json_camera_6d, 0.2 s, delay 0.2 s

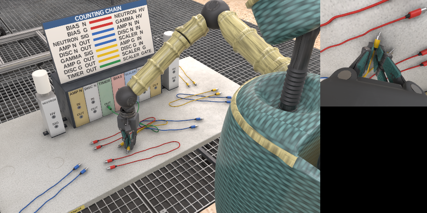R -131 158 1383, 1 85 53, -97 -11 20, 12. Camera 961, -3 -81 -59
{"arm": {"position": [-0.131, 0.158, 1.383], "rotation": [-0.233, 0.520, -0.822, -0.972, -0.115, 0.203], "gripper": 0.012}}

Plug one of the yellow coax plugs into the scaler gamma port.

{"arm": {"position": [-0.118, 0.090, 1.380], "rotation": [-0.606, 0.425, -0.672, -0.795, -0.341, 0.501], "gripper": 0.006}}
